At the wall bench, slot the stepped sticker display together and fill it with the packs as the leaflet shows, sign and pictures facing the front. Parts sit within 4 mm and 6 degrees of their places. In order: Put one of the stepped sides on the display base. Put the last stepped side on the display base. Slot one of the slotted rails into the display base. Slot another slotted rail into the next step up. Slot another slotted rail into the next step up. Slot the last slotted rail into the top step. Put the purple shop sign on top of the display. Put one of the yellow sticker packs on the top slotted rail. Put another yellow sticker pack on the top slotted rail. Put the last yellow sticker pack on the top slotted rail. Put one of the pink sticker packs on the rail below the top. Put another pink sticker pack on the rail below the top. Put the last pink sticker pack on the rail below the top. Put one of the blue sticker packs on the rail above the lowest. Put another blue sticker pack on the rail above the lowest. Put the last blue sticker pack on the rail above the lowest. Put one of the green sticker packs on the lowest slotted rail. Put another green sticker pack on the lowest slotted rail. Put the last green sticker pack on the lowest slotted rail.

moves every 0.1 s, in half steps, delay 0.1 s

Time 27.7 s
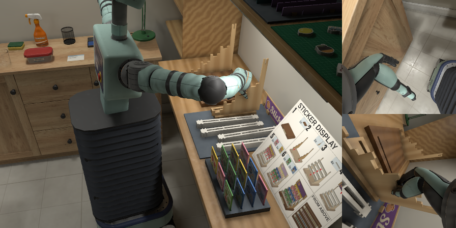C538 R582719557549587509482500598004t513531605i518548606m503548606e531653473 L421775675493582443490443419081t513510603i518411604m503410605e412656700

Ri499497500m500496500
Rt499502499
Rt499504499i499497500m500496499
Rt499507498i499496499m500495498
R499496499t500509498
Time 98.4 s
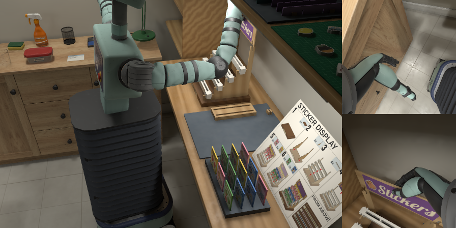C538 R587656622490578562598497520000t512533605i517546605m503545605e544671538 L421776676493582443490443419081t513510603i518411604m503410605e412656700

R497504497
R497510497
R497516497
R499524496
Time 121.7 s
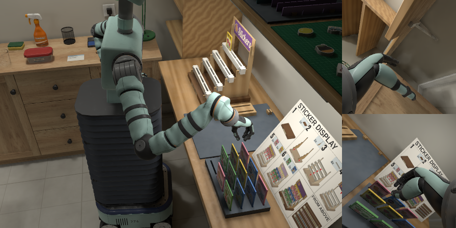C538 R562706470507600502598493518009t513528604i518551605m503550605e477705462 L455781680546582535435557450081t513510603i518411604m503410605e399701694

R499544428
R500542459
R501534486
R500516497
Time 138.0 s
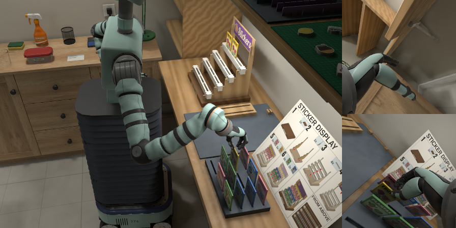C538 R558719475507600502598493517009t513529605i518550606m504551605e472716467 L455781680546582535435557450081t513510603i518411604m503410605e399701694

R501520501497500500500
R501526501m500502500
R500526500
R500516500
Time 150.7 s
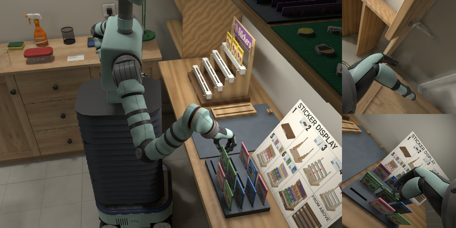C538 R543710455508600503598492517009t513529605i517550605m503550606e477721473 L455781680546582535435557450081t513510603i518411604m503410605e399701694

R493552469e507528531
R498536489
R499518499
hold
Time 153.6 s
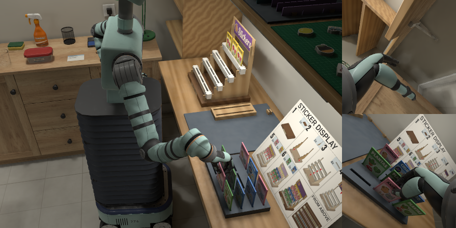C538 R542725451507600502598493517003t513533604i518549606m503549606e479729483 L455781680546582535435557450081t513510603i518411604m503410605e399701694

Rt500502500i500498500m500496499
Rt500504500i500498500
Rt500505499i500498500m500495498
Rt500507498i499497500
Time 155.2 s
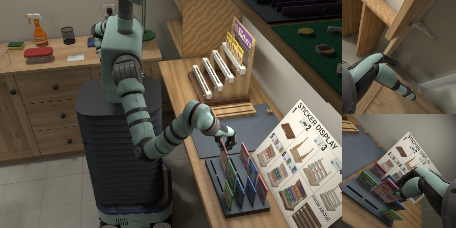C538 R544699457507600501598493517001t512531605i518545606m504545605e477714467 L455781680546582535435557450081t513510603i518411604m503410605e399701694

R522470602501498499500e512482492
R521474603e519480494
R519476604e524476494
R518478606e531472496
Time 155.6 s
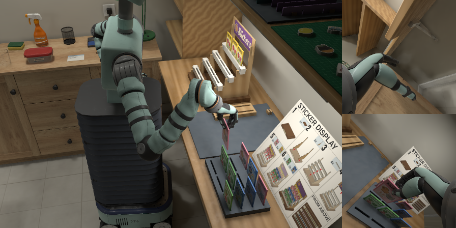C538 R549693482507600501598493517001t512531605i518545606m504545605e480708464 L455781680546582535435557450081t513510603i518411604m503410605e399701694

R518478606503498500500e538468497
R518478606e547462501
R516478607e552460504
R516480607501498499500e558458510
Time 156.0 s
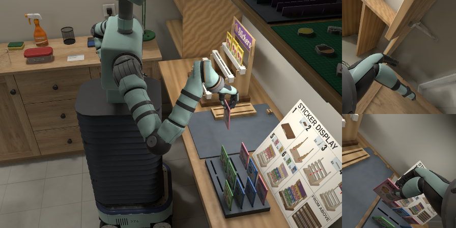C538 R552689502506600501598494518001t512531605i518545606m504545605e487701464 L455781680546582535435557450081t513510603i518411604m503410605e399701694

R515480605e563456518
R514480607503496497500e568458527
R512482608e572460537
R512484608e576462547
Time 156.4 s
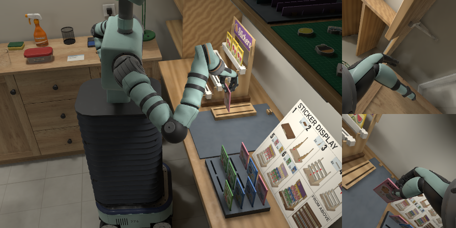C538 R556686528507600501598493519001t512531605i518545606m504545605e505688469 L455781680546582535435557450081t513510603i518411604m503410605e399701694

R511484609e575464559
R511484609503498500500e574466566
R508484609e570468574
R508488609e564472582
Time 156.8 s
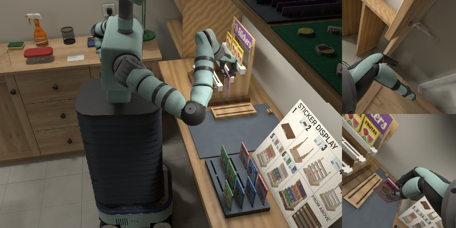C538 R558683551506600502598494519001t512531605i518545606m504544605e521679483 L455781681546582535435557450081t513510603i518411604m503410605e399701694

R508488609501496499500e557474586
R505488609e550476590
R502490609e543480594
R504492611503498497500e535484598
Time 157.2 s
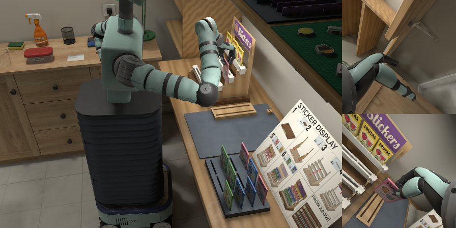C538 R560682572506600501598494520001t512531605i518545606m504544605e530675498 L455781681546582535435557450081t513510603i518411604m503410605e399701694

R502492609e527488597
R501494608e520490601
R499496609e512494602
R498496610501496499500e504496602
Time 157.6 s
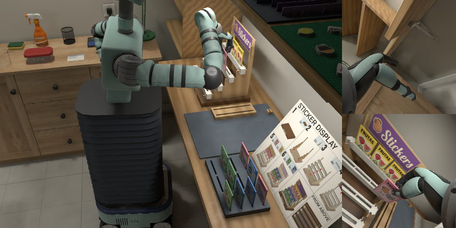C538 R561682599506600502598494521001t512531605i518545606m504544605e536670525 L455781681546582535435557450081t513510603i518411604m503410605e399701694

R497496609e495500605
R495500607503498497500e490494599
R495502607e485476590
R495502605e478474588
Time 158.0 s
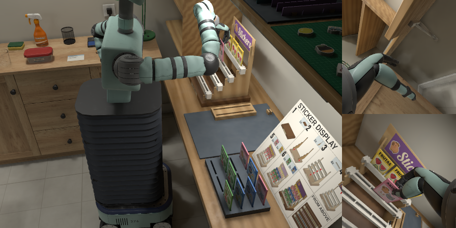C538 R561682622505600502597494522001t512531605i518545606m504544605e534667546 L455781681546582535435557450081t513510603i518411604m503410605e399701694

R495506589
R494512568
R494516538
R495518513
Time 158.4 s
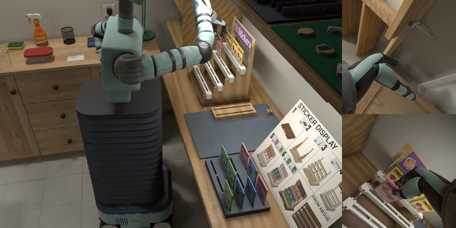C538 R560686638506600502597494522001t512531605i518545606m504544605e530665559 L455781681546582535435557450081t513510603i518411604m503410605e399701694

R497512500501498499500
R497502497501498499500
hold
R497496500
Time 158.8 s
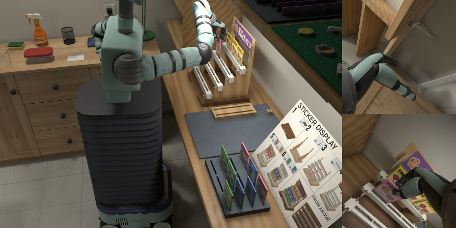C538 R560688638507600503597493523001t512531605i518545606m504544605e530667559 L455781681546582535435557450081t513510603i518411604m503410605e399701694

hold
hold
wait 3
R497498497
R497498494
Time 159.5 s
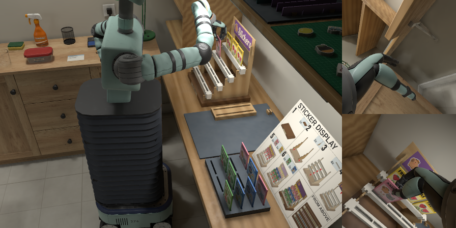C538 R560687638507600503597493523001t512531605i518545606m504544605e530667559 L455781681546582535435557450081t513510603i518411604m503410605e399701694

R497496494
hold
hold
hold
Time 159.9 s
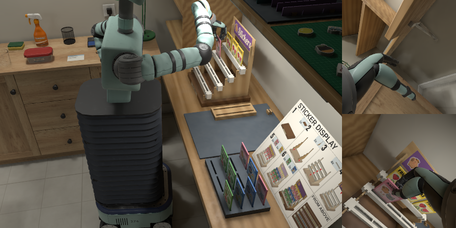C538 R560688637507600503597493523001t512531605i518545606m504544605e530667559 L455781681546582535435557450081t513510603i518411604m503410605e399701694

R499498499500500503500
R501500499500500506500
R504502499500498506500
R504504499500498506500
R502512496
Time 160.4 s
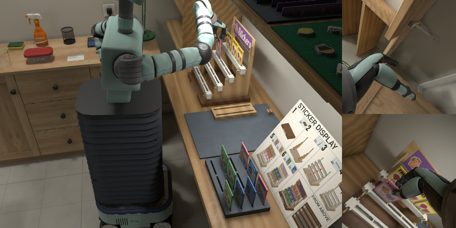C538 R561688638503600503597496523001t512531605i518545606m504544605e530667559 L455781681546582535435557450081t513510603i518411604m503410605e399701694

R499522496501500501500
R499522499
R499518499
R497510497
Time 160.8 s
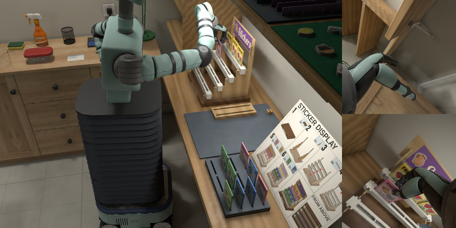C538 R561693638501600503597498524001t512531605i518545606m504544605e530671558 L455781681546582535435557450081t513510603i518411604m503410605e399701694

hold
hold
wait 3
R496496498t500502500i500499500m500501500
Rt500499500i500499500m500499500
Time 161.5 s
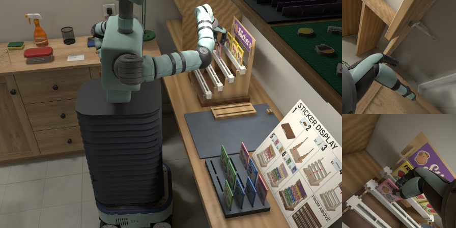C538 R561694637501600503597498524001t512531605i518545606m504544605e530671558 L455781681546582535435557450081t513510603i518411604m503410605e399701694

Ri500501500m500501500
Rt500498500i500502500m500501500
Rt500498500i500503500m500503500
R497494497t500497500i500504500m500503500
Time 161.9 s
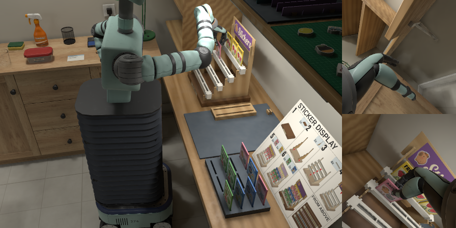C538 R561694638501600503597498524004t512529605i518547606m504546605e530671558 L455781681546582535435557450081t513510603i518411604m503410605e399701694

R497484497t500498500i500504500m500504500
R497470497
R499458490t501500500i500501500
R498454477
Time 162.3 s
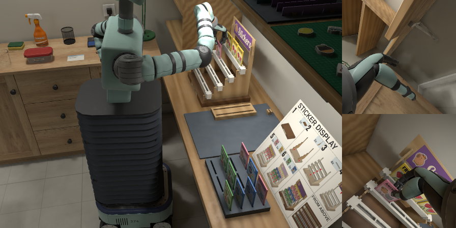C538 R561690637501600503597498524010t512527605i518551606m504550605e530668558 L455781681546582535435557450081t513510603i518411604m503410605e399701694

R501462448
R502478417
R503492397
R504502388
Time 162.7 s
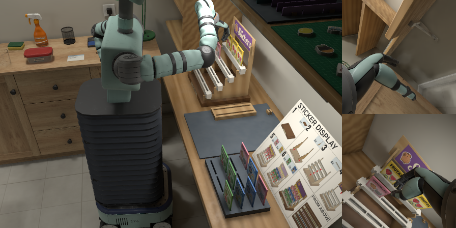C538 R561684624502600504597497524010t513527605i518551606m504550605e535668544 L455781681546582535435557450081t513510603i518411604m503410605e399701694

R505506387
R504508388e503522402
R504508388e496526404
R504508388e489522402
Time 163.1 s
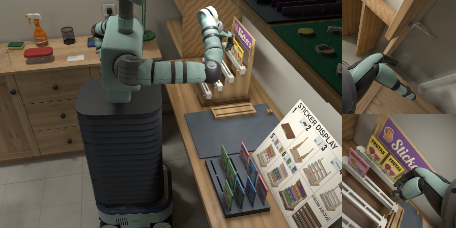C538 R563686600502600504597497524010t513527605i518551606m504550605e536673521 L455781681546582535435557450081t513510603i518411604m503410605e399701694

R505510387e480522401
R504510386497502500500e472524404
R504510386e464524408
R505510387e457526409
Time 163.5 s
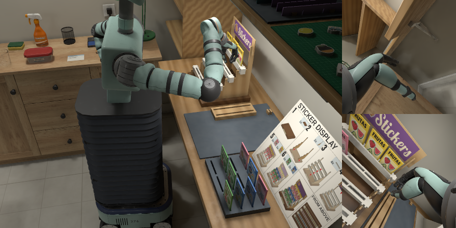C538 R564688579502600504597497523010t513527605i518551606m504550605e532677505 L455781681546582535435557450081t513510603i518411604m503410605e399701694

R505512387499502501500e451528414
R504512388497504500500e446528420
R504512388e441528427
R506512388
